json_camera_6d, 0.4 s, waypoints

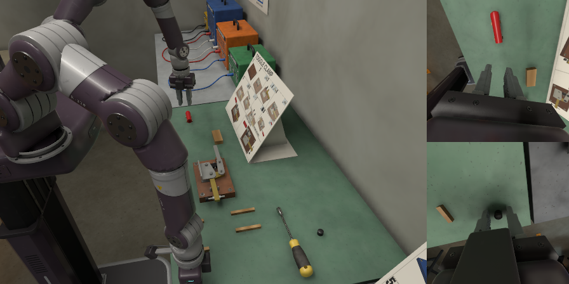R -46 358 771, 7 80 59, 6 59 -80, 36. L -118 -167 1293, 6 80 59, 98 7 -18, 28. Base. Camera 758, -6 -80 -59
{"right": {"position": [-0.046, 0.358, 0.771], "rotation": [0.996, -0.088, 0.007, 0.057, 0.591, -0.805], "gripper": 0.036}, "left": {"position": [-0.118, -0.167, 1.293], "rotation": [0.189, -0.590, 0.785, 0.980, 0.069, -0.185], "gripper": 0.028}, "base": [0.000, 0.000, 0.000]}

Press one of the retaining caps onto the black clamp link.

{"right": {"position": [-0.046, 0.358, 0.771], "rotation": [0.996, -0.088, 0.007, 0.058, 0.591, -0.805], "gripper": 0.000}, "left": {"position": [-0.118, -0.167, 1.293], "rotation": [0.189, -0.589, 0.786, 0.980, 0.068, -0.185], "gripper": 0.028}, "base": [0.000, 0.000, 0.000]}
